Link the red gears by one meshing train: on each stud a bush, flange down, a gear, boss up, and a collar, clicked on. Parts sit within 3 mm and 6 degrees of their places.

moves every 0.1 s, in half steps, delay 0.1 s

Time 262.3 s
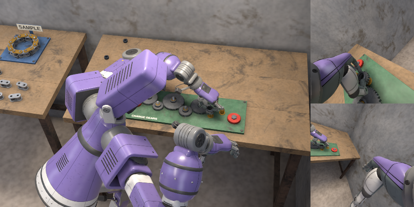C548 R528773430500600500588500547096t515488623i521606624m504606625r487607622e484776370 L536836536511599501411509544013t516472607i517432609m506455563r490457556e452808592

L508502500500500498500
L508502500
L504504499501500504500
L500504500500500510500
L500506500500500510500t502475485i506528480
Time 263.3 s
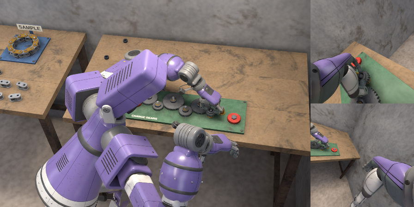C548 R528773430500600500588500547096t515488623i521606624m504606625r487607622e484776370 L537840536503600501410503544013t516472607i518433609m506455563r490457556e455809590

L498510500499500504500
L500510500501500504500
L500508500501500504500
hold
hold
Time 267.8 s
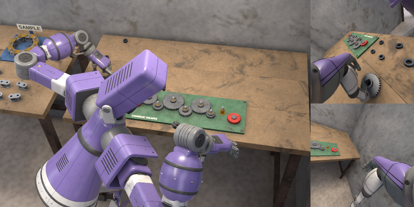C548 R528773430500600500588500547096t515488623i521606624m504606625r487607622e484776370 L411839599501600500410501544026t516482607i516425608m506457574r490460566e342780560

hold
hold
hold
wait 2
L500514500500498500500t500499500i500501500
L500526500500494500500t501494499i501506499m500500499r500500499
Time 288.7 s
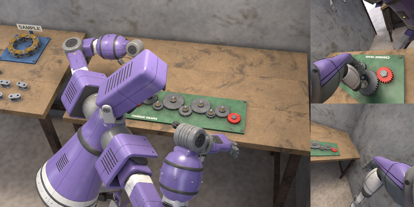C548 R528773430500600500588500547096t515488623i521606624m504606625r487607622e484776370 L468835565500600499445501583018t515469624i524437625m506436625r490457556e385795600

L500490502t500501500i500498500m500498500
L500488502t500502500i500498500m500498500
L500492500i500498500
Lt500502500r500500502
Li500499500r500501505
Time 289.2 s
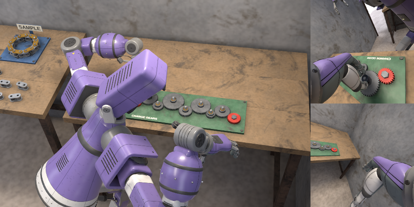C548 R528773430500600500588500547096t515488623i521606624m504606625r487607622e484776370 L468833565502600497444504583023t515472624i524434625m506433625r490458556e384794599

Lt500501500i500499500r500502506
Lt500497500i500502500m500503500r500501508
L500500500500502500500t500496500i500504500m500505500
Lt500496500m500505500
Lt500496500i500505500m500505500r500500501
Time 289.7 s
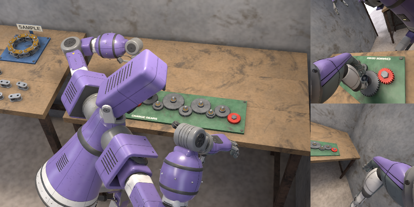C548 R528773430500600500588500547096t515488623i521606624m504606625r487607622e484776370 L468833565502600497445504583017t515469624i524437625m506437625r490459566e384794599

Lt500497500i500504500m500504500
Lt500501500i499500500m500501500
Lt500495498i499501499m500503498r500500499
L500506500r500500498
L500512500
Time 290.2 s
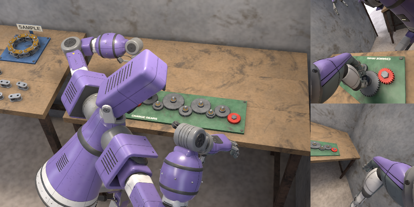C548 R528773430500600500588500547096t515488623i521606624m504606625r487607622e484776370 L468833565502600497445504583012t515466623i523440625m506439625r490459566e384794599

L498518500t500496499i500501500m500504499r500500498
L498524500t500495499i500502500m500504499r500500498
L498524500t501494499
Lt501493498i500503499m500505498
Lr500500499
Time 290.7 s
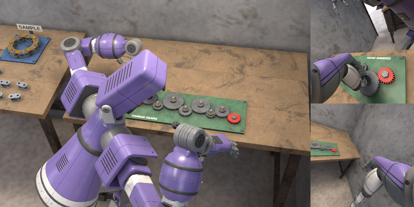C548 R528773430500600500588500547096t515488623i521606624m504606625r487607622e484776370 L468834565503600497444504583010t515465623i523440625m506439625r490459563e384794599

L498522500498500502500t501492498m500506498
hold
L498520500t501491498i499504499m499507498
L498508500t501495499i499501500m499504498r500500501
L498496500t500503501i500496501m500499500r500500503
L500494500t500510502i501493501m500495500r500500504
Lt500511502i501493501m501494500
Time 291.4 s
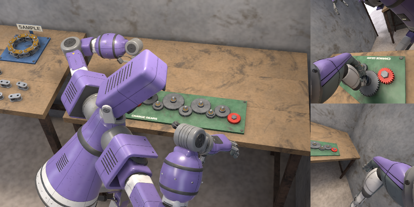C548 R528773430500600500588500547096t515488623i521606624m504606625r487607622e484776370 L468834565502600497444504583008t515463622i523440625m506438625r490460563e384794599

L500500500504500501500m500495500
L502504500507500505500m500498500
L502510500507500503500
L500514498502500502500
L498512498
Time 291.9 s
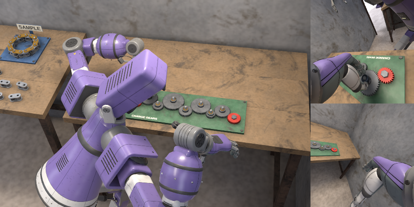C548 R528773430500600500588500547096t515488623i521606624m504606625r487607622e484776370 L468834565500600500444500583025t515473624i524433625m506433625r490459566e386796600

hold
hold
hold
Lt500495500i500505500m500504500
L500500500500502500500
Lt500495500i500506500m500504500
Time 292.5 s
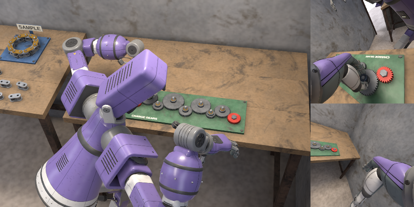C548 R528773430500600500588500547096t515488623i521606624m504606625r487607622e484776370 L468836565500600500444500583021t515471624i524435626m506435625r490459566e385796600

Lt500499500i500502500m500501500
L500498502500498500500t501493498i499504499m500503499r500500499
Lt501487496i498507498m500505498r500500497
L500496502t502483495i498509497m500508497
L500494500r500500497
Lt501484495i499511496m499509496r500500497
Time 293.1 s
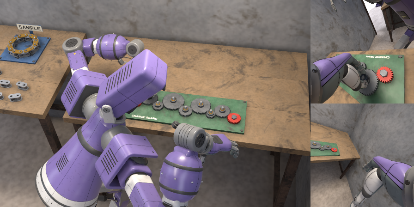C548 R528773430500600500588500547096t515488623i521606624m504606625r487607622e484776370 L468836565500600500444500583017t515469624i524437626m506436625r490459564e385796600

hold
Lr500500497
Li498510497m500508497
L500500500r500499497
hold
hold
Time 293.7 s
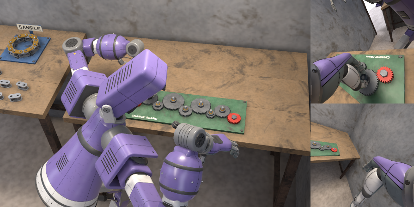C548 R528773430500600500588500547096t515488623i521606624m504606625r487607622e484776370 L468836565500600500444500583017t516468624i524437626m506437625r490459558e385796600

Lr500499498
L500500500
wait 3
Lt500485495r500499500
L500496500t500493498i499505499m500504499
L500494500500502500500t500501500i500499500m500499500r500501500
Lr500501500
L500494500t500501500i500498500m500498500
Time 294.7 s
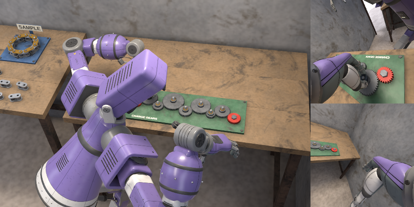C548 R528773430500600500588500547096t515488623i521606624m504606625r487607622e484776370 L468835565500600500445500583019t515470624i524436626m506436625r490458556e386796600

L500484500t500502500i500498500m500498500
L496472501500498500500t500503500i500497500m500497500
L482466503500500500500t500509500i500491500m500492500r500501504
L460470506500504500500t500510500i499490500m500491500r500501505
L429480510500510500500r500501505
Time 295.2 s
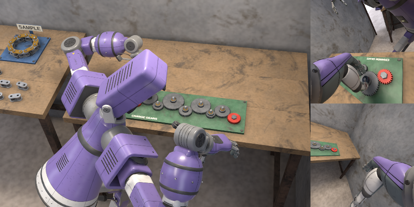C548 R528773430500600500588500547096t515488623i521606624m504606625r487607622e484776370 L466829565500600500445500583031t515476624i524430626m506429625r490459558e385794600

L403492515500514500500i500497499r500501506
L389502517500516502500r500501505
L389506515500516502500e410436422
L389508515498516500500r500500502
L387510518498516500500
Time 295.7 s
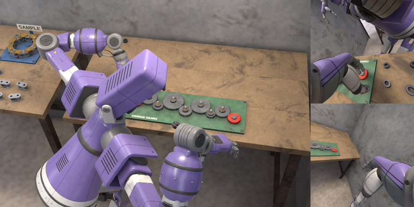C548 R528773430500600500588500547096t515488623i521606624m504606625r487607622e484776370 L440828568500600500456500590042t515482624i524425625m506424625r490460565e363776585

L389518517500516502500
L397528516500514502500
L421540511500512502500
L449548508500508502500
L476538505
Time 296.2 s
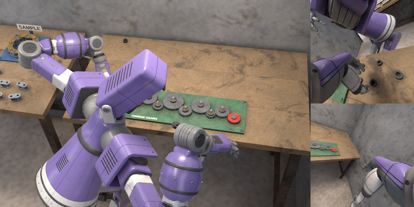C548 R528773430500600500588500547096t515488623i521606624m504606625r487607622e484776370 L416835571501600500466501594042t515482624i524425625m506424625r490460566e348770565

L493522503
hold
hold
hold
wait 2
L498520500t500494500i499505500m500506500
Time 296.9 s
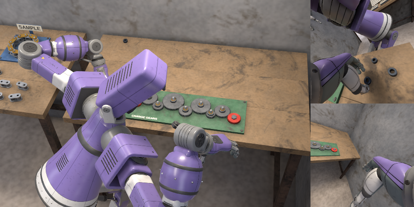C548 R528773430500600500588500547096t515488623i521606624m504606625r487607622e484776370 L414839572500600500467500594042t515482624i524425625m506424625r490460566e348770565

L498538500t500489500i499510500m500512500
L500534500t500488500i500511500m500512500
L500518500t500489500i500511500m500511500
L500508500t500496500i500504500m500506500
Lt500502499i500505500m500500499
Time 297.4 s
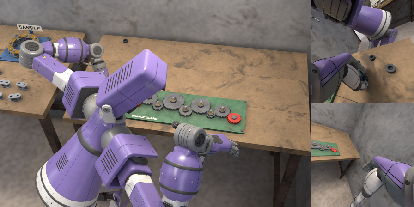C548 R528773430500600500588500547096t515488623i521606624m504606625r487607622e484776370 L414845572500600500467500594020t515471625i524436625m506436626r490460566e349771567

Lt500494498i500501499m500503498r500500499
L500500500t501486496i499504498m500506497r500500497
L500496500t501483495i499504498m500507497
L500488500t501488497i499504499m500506498r500500497
L500474500r500500497
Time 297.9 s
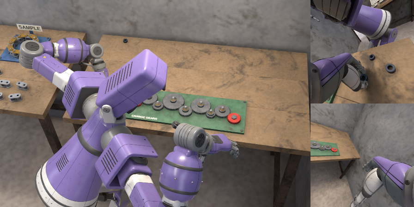C548 R528773430500600500588500547096t515488623i521606624m504606625r487607622e484776370 L414845572500600500467500594017t515470624i524438625m506437625r490460564e349771567

L502462500m499507498
L508450498r500500497
L522444496
L549448491500498500500r500499497
L579458485500496500500t501488497i499505499m500508497
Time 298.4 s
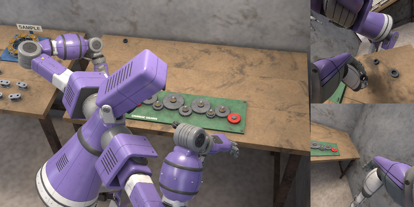C548 R528773430500600500588500547096t515488623i521606624m504606625r487607622e484776370 L416835572500600500467500594017t516469624i524437625m506437626r490460560e348770565

L596474481498496500500t501486496i499506498r500499498
L600490481498496500500t501484495i499507498m500509496r500499498
L604498482500494500500
L602500482500494498500r500499499
L604500480500494498500r499499499
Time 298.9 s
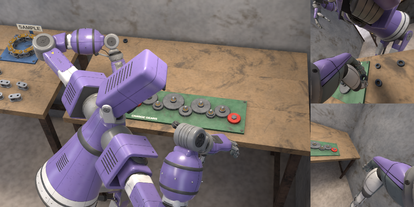C548 R528773430500600500588500547096t515488623i521606624m504606625r487607622e484776370 L439829568499600500464499593016t516469624i524438625m506438625r490458556e362776584

L604500480500496498500
L606498480500494498500
L602498482500494498500e622590544
L602500480e626576529
L604500480502496500500t500487496i499505498m500508497e627562516
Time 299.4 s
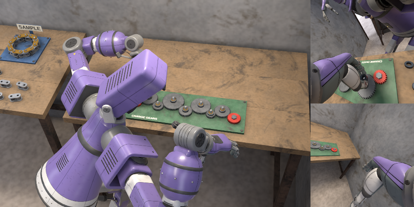C548 R528773430500600500588500547096t515488623i521606624m504606625r487607622e484776370 L465829563500600500459500591016t516469624i524438625m506438625r489457555e389798601

L604500480500494500500t500485495i499506498e621546505
L602502480500494498500m500509496
L586506483
L567508487502498498500
L537510493
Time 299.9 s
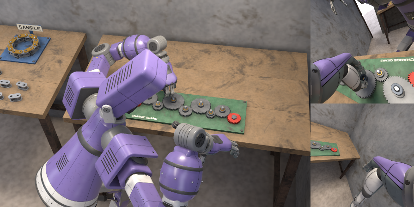C548 R528773430500600500588500547096t515488623i521606624m504606625r487607622e484776370 L491829559500600500456500590016t515469624i524438625m507438625r489457555e419809602

L516510497500498500500t500487497i499505499m499508497
Lt500490497i499504499m499507497
hold
hold
Lt500489497m500506498
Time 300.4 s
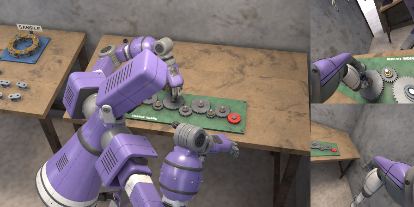C548 R528773430500600500588500547096t515488623i521606624m504606625r487607622e484776370 L496831558500600500455500589017t515470624i523438625m506438625r489457555e424811602

hold
hold
L500502500
L500506498
L500508498
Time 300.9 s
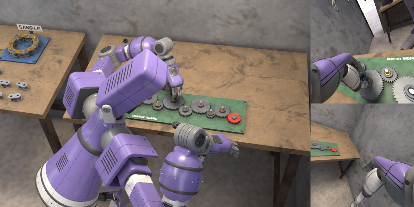C548 R528773430500600500588500547096t515488623i521606624m504606625r487607622e484776370 L496831558500600500455500589017t515470624i523438625m506437626r489457555e424811602

L500510498
L500512500
L500514500
L500512500
L500512500
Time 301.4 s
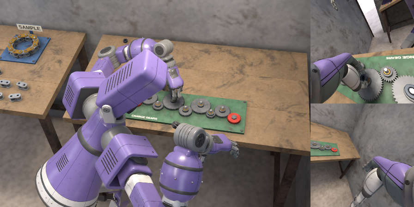C548 R528773430500600500588500547096t515488623i521606624m504606625r487607622e484776370 L496834557500600500455500589017t515470624i523438625m506437626r489457555e423812601

L500510500
hold
hold
hold
L500500500t500494498i500502499m500504498
L500500500500502498500t500499500i500501500m500501500
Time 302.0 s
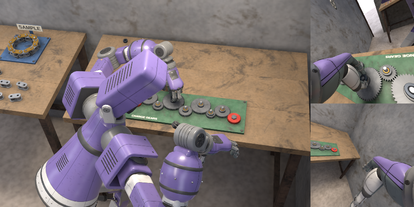C548 R528773430500600500588500547096t515488623i521606624m504606625r487607622e484776370 L496835557500600500455500589017t515470624i523438625m506437626r489457555e423812601

L500496502495502497500t500501500i500499500m500499500
L499492504493500497500t500501500i500498500m500498500
L499490504t500502500i500497500m500498500
L500488502m500498500
L500492500m500498500r500500501
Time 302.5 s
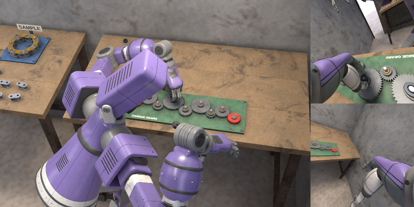C548 R528773430500600500588500547096t515488623i521606624m504606625r487607622e484776370 L496834558502600497455504589022t515472624i524435625m506435626r489457555e422813601

Li500499500m500497500r500502505
Li500499500r500501505
L500500500i500499500m500499499r501501505
Lt500497500i500502500m500504499r501501507
Lt500495500i500504500m500506499
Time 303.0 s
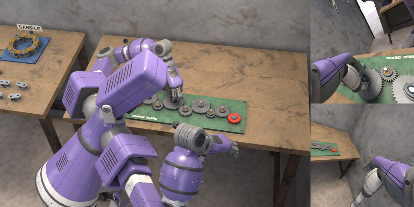C548 R528773430500600500588500547096t515488623i521606624m504606625r487607622e484776370 L496833558501600497455503589025t515473624i524434625m506432625r490459561e422812601

Lm500505500
Lt500496500i500504500m500504500
Lt500496500i500504500m500504500
Lt501495498i500502499m500502499
L500502500t502481493i499508497m500509496r500500497
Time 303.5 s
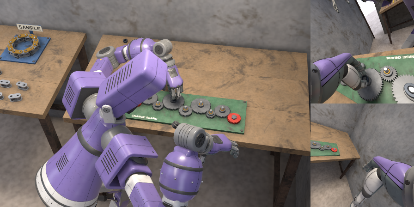C548 R528773430500600500588500547096t515488623i521606624m504606625r487607622e484776370 L496833558502600497455504589013t515467624i524440625m506439625r490460566e422812601

L500508500t502479492i498509497m500510495
L500514500t501487495i499505498m500508496r500500497
L498522500t502483494i499507498m499510496r500500497
L498528500500500500500t502481492i499508497m499511495r500500497
L498528500t502479491i498509497r500500497
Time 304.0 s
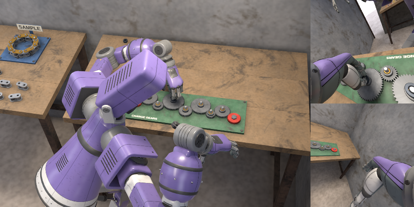C548 R528773430500600500588500547096t515488623i521606624m504606625r487607622e484776370 L496834558503600497455504589007t516463623i523442624m506440624r490460562e422813601

Lt503477490i498510496m500512494r500500497
Lt503476489m500513494
Lt503477489m500512494r500499497
L498526500t503478490
L498512500t502485494i499505498m500508496r500500501
L498500500t500500499i500498500m500500499r500501506
L498496500t500510502i500492502m501494501r500500507
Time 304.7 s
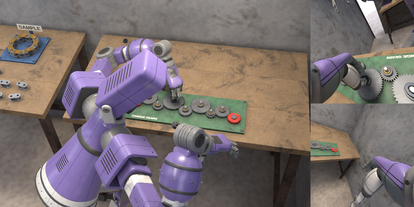C548 R528773430500600500588500547096t515488623i521606624m504606625r487607622e484776370 L496834558503600497455504589007t515462622i523442624m506439625r490459557e421813601

Lt499512502i500491501m501494500r500501506
L500498500502500502500m501494501r500500504
L502504500507500503500i500498500m500498500
L502512500507500503500t500501500
L500516498
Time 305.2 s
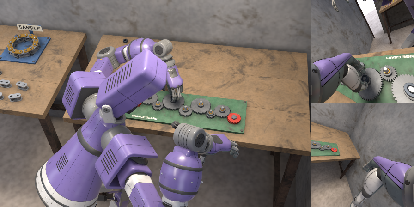C548 R528773430500600500588500547096t515488623i521606624m504606625r487607622e484776370 L496834558501600499455502589025t515473624i523433625m507433625r490460566e423812601

hold
L500504500
hold
hold
Lt500495500i500505500m500504500
hold
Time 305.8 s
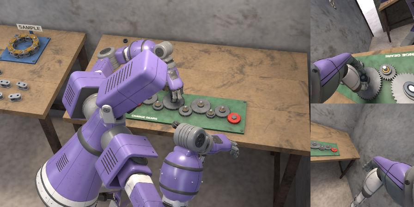C548 R528773430500600500588500547096t515488623i521606624m504606625r487607622e484776370 L496836558500600500455500590024t515473624i523434625m506434625r490460566e423813601

Li500505500m500504500
Lt501500500i500501500m500501500
Lt501494498i500504499m500503499r500500499
L500498500t501487496i499507497m500505497r500500497
L500496500t501483495i499509497m499507497
L500494500r500500497
Lt502484495i499509497m500507497r500500497
